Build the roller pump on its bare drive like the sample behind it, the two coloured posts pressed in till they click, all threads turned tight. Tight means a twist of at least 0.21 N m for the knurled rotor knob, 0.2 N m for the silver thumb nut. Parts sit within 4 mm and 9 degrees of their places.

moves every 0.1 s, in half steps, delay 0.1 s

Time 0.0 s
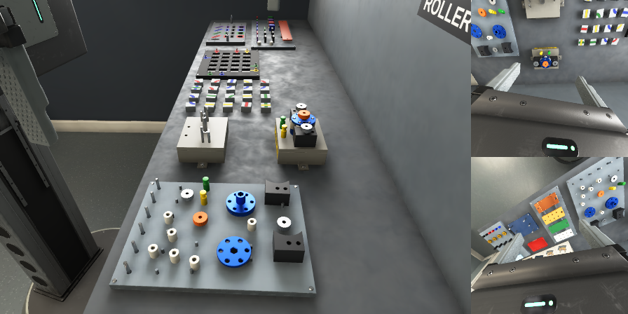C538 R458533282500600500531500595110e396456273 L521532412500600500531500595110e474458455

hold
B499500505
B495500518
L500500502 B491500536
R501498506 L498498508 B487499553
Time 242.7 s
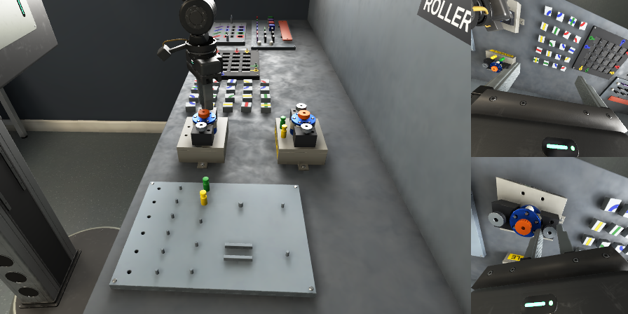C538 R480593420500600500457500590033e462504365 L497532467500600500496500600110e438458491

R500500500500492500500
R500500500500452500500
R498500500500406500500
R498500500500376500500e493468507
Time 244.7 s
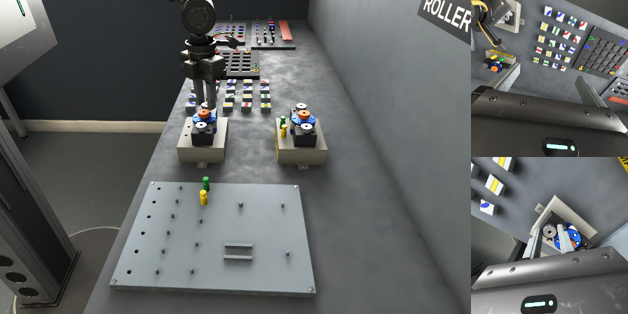C538 R480593420500600500573500432031e458493369 L496532467500600500496500600110e438458491

R498500500500370500500e502504498
R498500500500368500500e500500500
R500500500500366500500e500500502
R500500500500368500500e500502500
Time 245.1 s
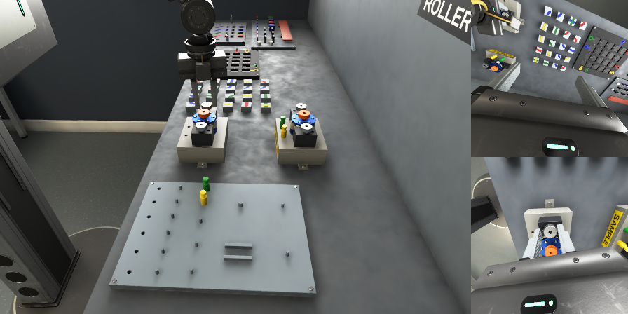C538 R480593420500600500597500526031e458493369 L497532467500600500496500600110e438458491

R500500500500376500500
R500500500500418500500
R500498500500464500500
hold
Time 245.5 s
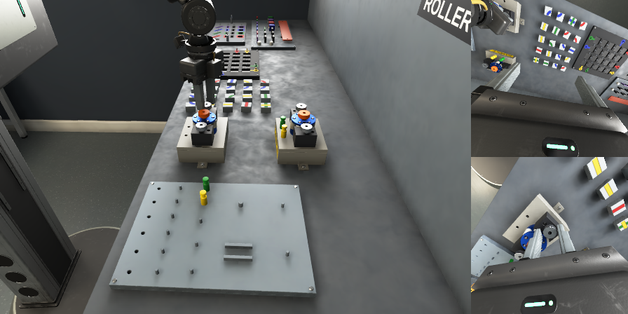C538 R480593420500600500551500586031e457491370 L497532467500600500496500600110e438458491

hold
hold
R500500500500500500469
hold
hold
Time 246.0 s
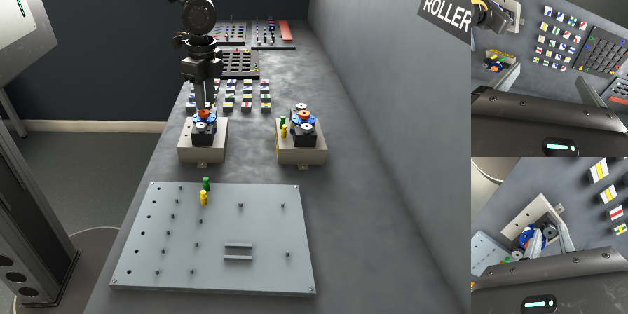C538 R480593420500600500548500588029e457491370 L497532467500600500496500600110e438458491

hold
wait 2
R498500498500528500500
R498500498500574500500
R498500498500614500500
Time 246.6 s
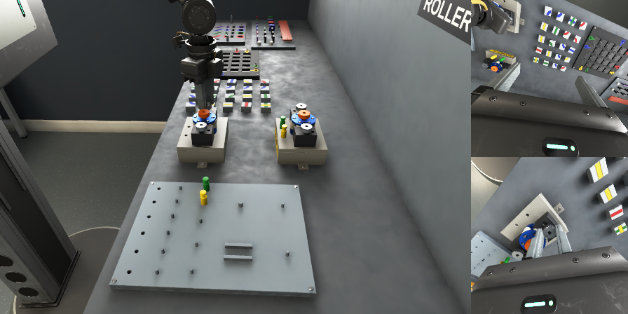C538 R480593420500600500552500585024e457491370 L497532467500600500496500600110e438458491

R498500498500630500500
R498500498500632500500
R498500498500634500500
R498498498500634500500
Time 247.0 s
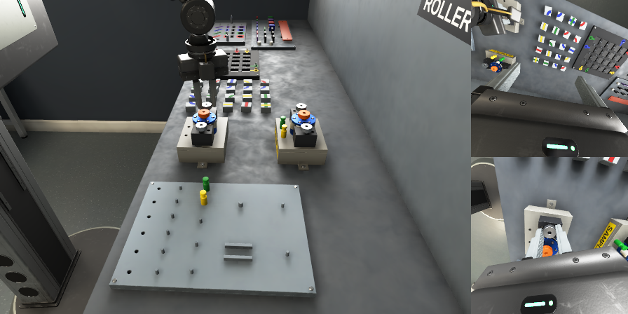C538 R480593420500600500598500522024e460497367 L497532467500600500496500600110e438458491

R498498498500634500500e508526491
R496498497500632500500e505516495
R496498497500632500500e501500496
R496498497500634500500e500500498
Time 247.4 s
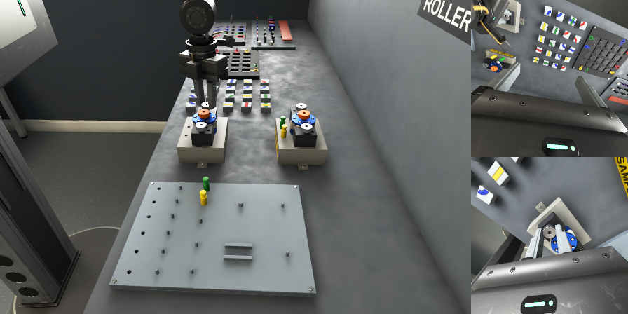C538 R480593420500600500579500438024e461502366 L497532467500600500496500600110e438458491

R496498499500632500500e500502498
R496498499500632500500e500500500
R496498499502632500500e500498500
R496498499502632500500e500498498
